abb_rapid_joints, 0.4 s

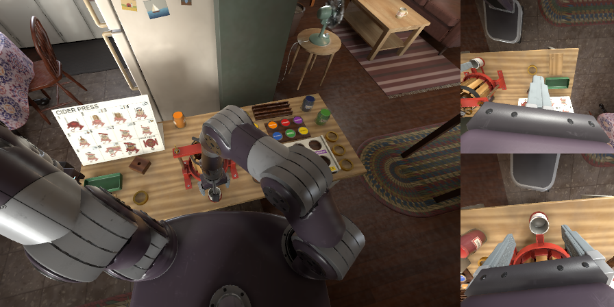R joints -44 46 39 84 3 11 22, 321 63 137, -1 1 -100, -33 95 1, 94. L joints 57 -3 33 114 -2 36 -56, 210 435 386, -3 0 -100, 0 100 0, 0. Torso joints 908. Base. Camera 8 3 967, 50 0 -87, -1 -100 0
T_ROB_R: MoveAbsJ [-43.6,46.0,39.4,83.6,2.7,10.8,21.9], vmax, fine, tool0;
T_ROB_R: g_MoveTo 94.0;
T_ROB_L: MoveAbsJ [57.5,-3.1,33.4,113.8,-2.3,36.4,-55.8], vmax, fine, tool0;
T_ROB_L: g_MoveTo 0.0;
Set_torso [908.0];
Set_base [0.0,0.0,0.0];

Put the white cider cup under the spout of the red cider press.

T_ROB_R: MoveAbsJ [-36.5,28.5,42.8,99.8,3.0,9.3,14.6], vmax, fine, tool0;
T_ROB_L: MoveAbsJ [57.5,-3.1,33.4,113.8,-2.3,36.3,-55.9], vmax, fine, tool0;
Set_base [-0.1,0.0,0.0];
